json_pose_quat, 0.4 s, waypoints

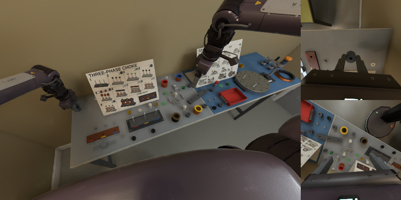R 465 -351 314, 0 0 -100, -63 78 0, 110. L 592 349 101, 1 0 -100, 100 0 1, 31. Base. Camera 128 -17 712, 55 -14 -82, -24 -97 0
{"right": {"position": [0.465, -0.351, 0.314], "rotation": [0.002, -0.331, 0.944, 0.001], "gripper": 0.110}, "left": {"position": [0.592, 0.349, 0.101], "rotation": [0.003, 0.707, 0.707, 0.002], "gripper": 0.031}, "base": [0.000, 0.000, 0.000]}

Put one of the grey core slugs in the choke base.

{"right": {"position": [0.465, -0.352, 0.314], "rotation": [0.002, -0.331, 0.944, 0.002]}, "left": {"position": [0.528, 0.206, 0.149], "rotation": [0.000, 0.693, 0.721, 0.001], "gripper": 0.021}}
